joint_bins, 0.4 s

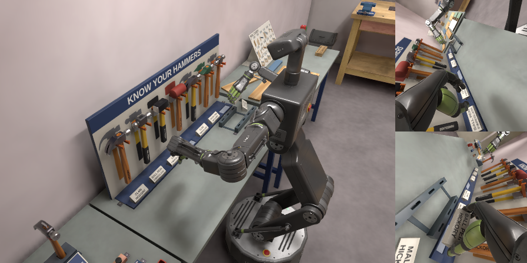R joints 8 46 7 100 84 -85 -90, 433 -344 131, 40 1 -92, -1 100 1, 96, tips 15 -7 124, 21 104 125, 4 103 126, -13 98 121, -28 98 105. L joints 48 97 -62 113 128 -52 -99, 358 370 200, 34 0 -94, 0 100 0, 29, tips 15 -25 124, 24 -69 125, 6 -69 125, -9 -40 66, -21 -39 59. Torso joints 446. Base. Camera -267 1195 1186, 43 -66 -62, -85 -53 -2

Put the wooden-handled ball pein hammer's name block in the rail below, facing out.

150 120 109 96 120 132 112 215 128 128 128 128 128 128 128 128 128 128 128 128 128 128 128 128 128 128 128 128 128 128 78 128 128 128 128 128 128 128 128 128 128 128 128 128 128 128 128 128 128 128
